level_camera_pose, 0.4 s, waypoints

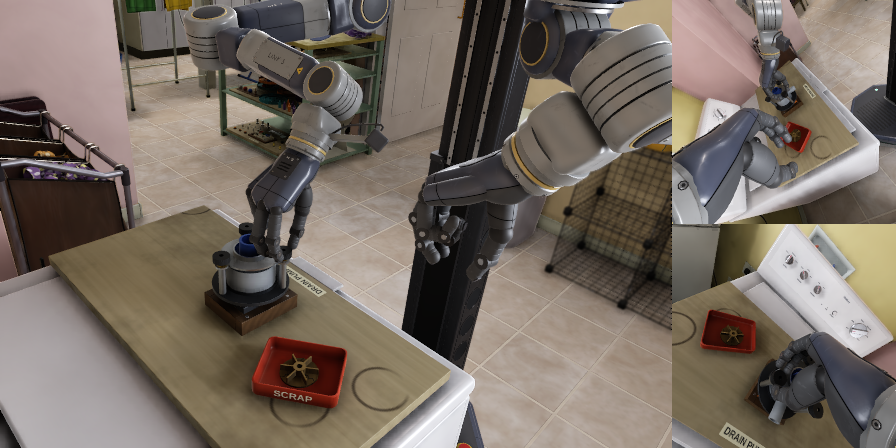R -47 421 663, 0 100 0, -61 0 -79, 24, tips 14 27 125, 24 67 125, 6 65 125, -10 43 56, -22 42 51. L 147 294 462, -1 100 0, 71 0 -71, 29, tips 15 -24 124, 24 -69 125, 6 -69 125, -10 -40 66, -21 -40 59. Base. Camera 567, 4 49 87, 100 -7 0
R488605416500600500439500421024t500500500i500500500m500500500r500500500l500500500 L537574365499600500571500429029t500500500i500500500m500500500r500500500l500500500 B500500500

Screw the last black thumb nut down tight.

R488605416500600500507500400028t500498500i500501500m500503500r500498504l500499504 L536573366499600500571500429029i501499500
